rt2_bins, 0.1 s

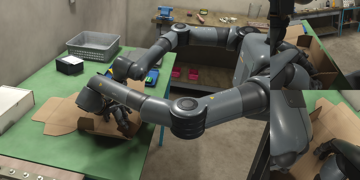R 592 45 900, -42 -6 -91, 90 12 -42, 89, tips 17 -6 124, 28 100 125, 6 99 125, -17 99 121. L 538 138 923, -51 -1 -86, -1 100 -1, 0, tips 18 -37 124, 24 -51 125, 6 -53 124, -13 -52 122. Base. Camera 381 963 1548, 14 -86 -49, -98 -18 5

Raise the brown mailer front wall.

0 128 128 128 128 128 128 22 128 128 128 128 128 128 128 128 128 128 128 128 131 128 125 128 128 128 255 128 128 128 128 128 128 128 128 128 128 128 128 128 128 128
